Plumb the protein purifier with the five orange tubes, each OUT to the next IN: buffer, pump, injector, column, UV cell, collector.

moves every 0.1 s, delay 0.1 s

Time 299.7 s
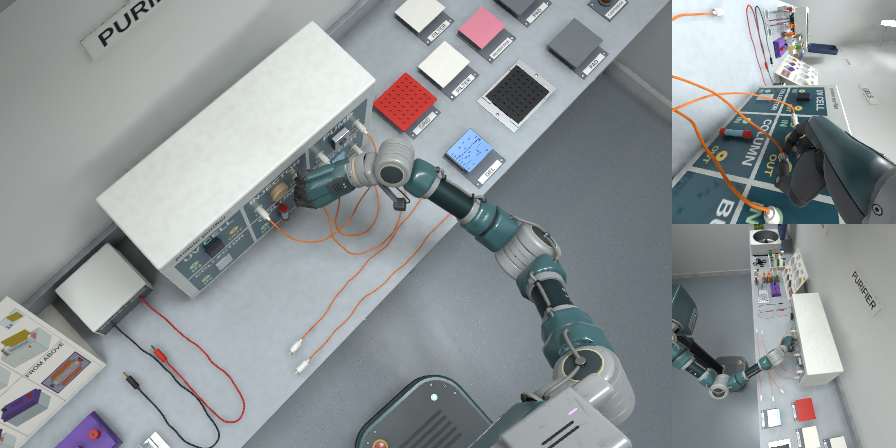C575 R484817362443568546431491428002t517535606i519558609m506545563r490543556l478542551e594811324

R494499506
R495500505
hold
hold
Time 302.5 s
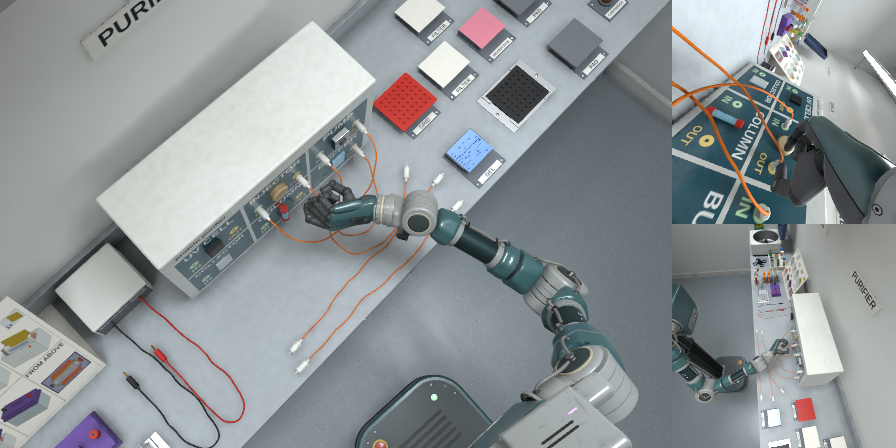C575 R490817357430511570429491430010t518529607i517565608m506543574r490541564l479539558e612827304

R503501497509502508500r500500502l500500502e500511483
R500500498504501503500
hold
R500499498
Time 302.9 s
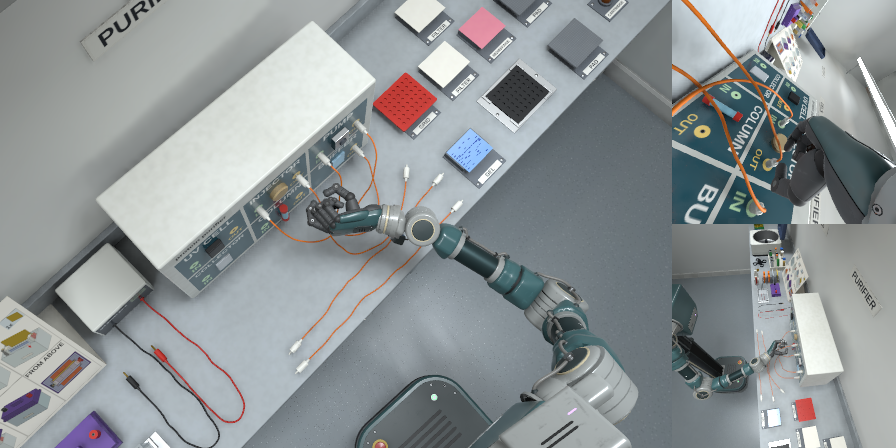C575 R491817356431499572428491431009t518530607i517565608m506543574r490541566l478539560e612830299

R500499498500500500500t498504504i501497501m499497499
Rm499501504
Rt498504504i501497501m500501504r500499500
Rt498502504i501497501m500501504
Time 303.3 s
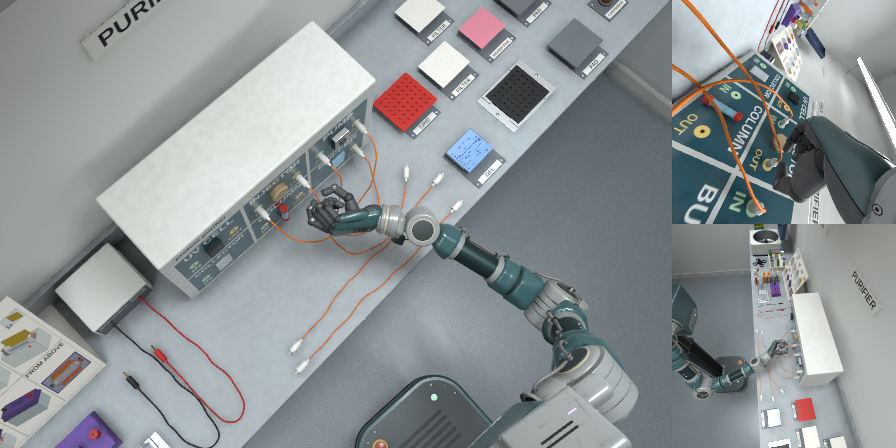C575 R491817356431499572428491431004t516533611i518562609m506543576r490541566l478539560e612830299

Ri501497501m500501504
Rt498499503i501497501m500502504
Rt498498503i501497501m500502504
Rt498498503i501497501m500502504
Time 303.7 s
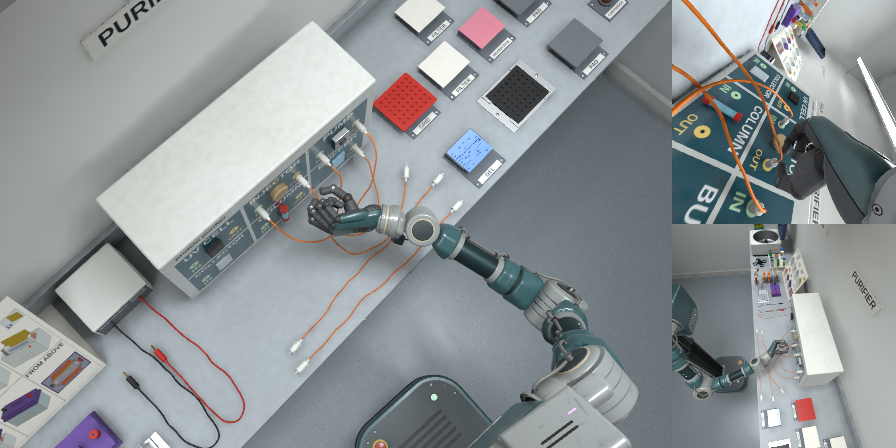C575 R491817356431499572428491431003t514533614i520559610m506544581r490540566l478539560e612830299

Rt499498503i501497501m500502504
Rt499499502i501497500m500502504
Rt499499502i500498501m500502504
Rt499499502i500499501
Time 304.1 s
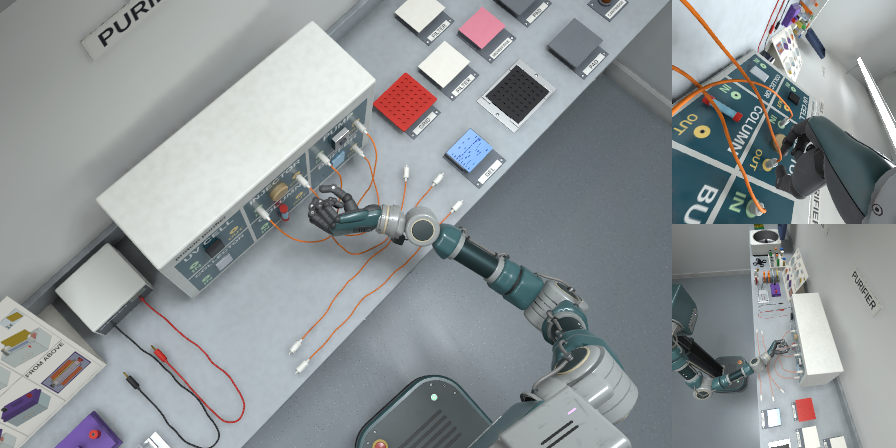C575 R491817356431499572428491431005t512531618i521555611m506547586r490540566l478539560e612830299

Rt499499502m500500503
Rt499498502i500501502
Rm500500502
Rt499498501m500500502
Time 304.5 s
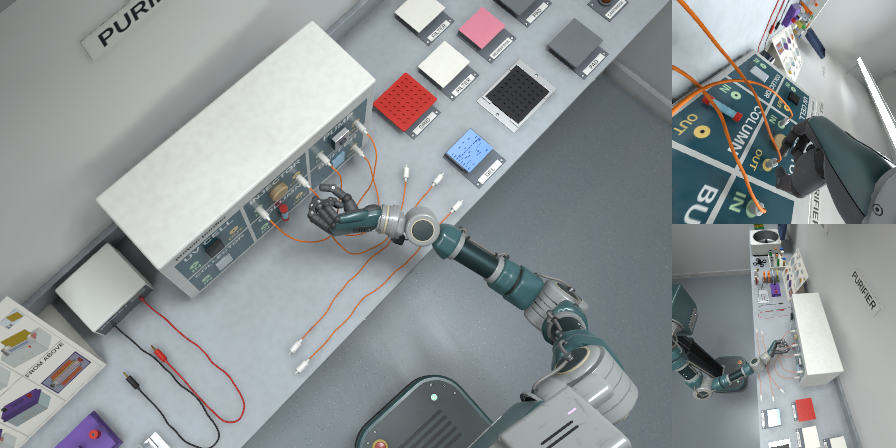C575 R491817356431499572428491431008t511529620i521556614m506547589r490540566l478539560e612830299

R500499499i500501502
Rt499498501m500500502
R499499500t499497502i500502502m500500502
Rt499496503i500502502
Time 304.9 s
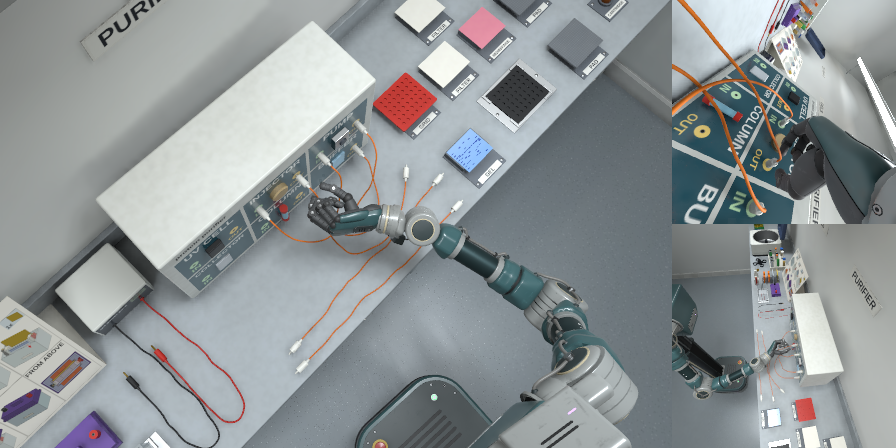C575 R491817357431499572428491431011t510526622i521557616m506547592r490540566l478539560e612830299

R499500499t499497502m500500502
R500500499i500502502m500500502
hold
R499500499i500502502m500500502
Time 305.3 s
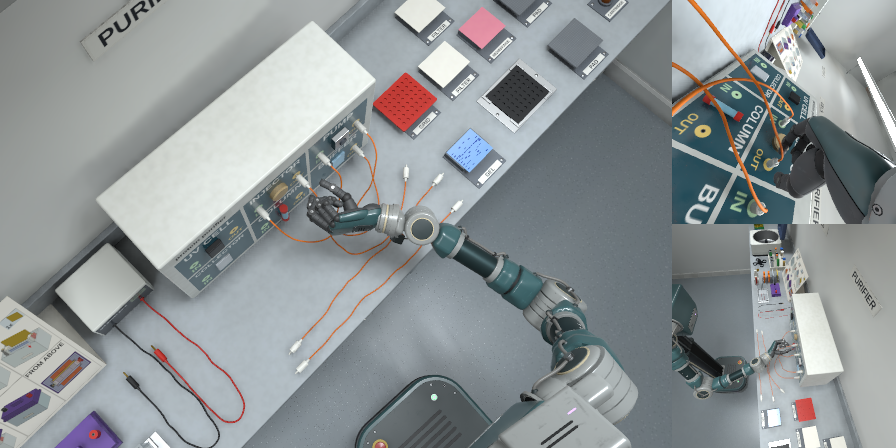C575 R491817357431499572428491431015t509523624i521560618m506547594r490540566l478539560e612830299

R499500500m500500502
Ri500502502
Ri500502502m500500502
R499499499m500500502
Ri500502502m500500502
